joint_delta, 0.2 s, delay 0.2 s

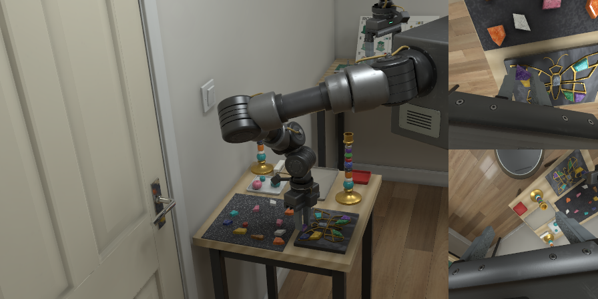R joints 133 8 -86 126 -69 39 -143, 315 -31 485, 0 0 -100, 0 100 0, 110. L joints 77 50 -125 125 -56 -31 -17, 320 328 58, 0 0 -100, 9 -100 0, 26. Torso joints 856. Camera -698 1339 989, 73 -54 -42, -62 -78 -9

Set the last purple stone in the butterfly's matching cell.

R499500499501500498501500 L423409495595435371282494 T501
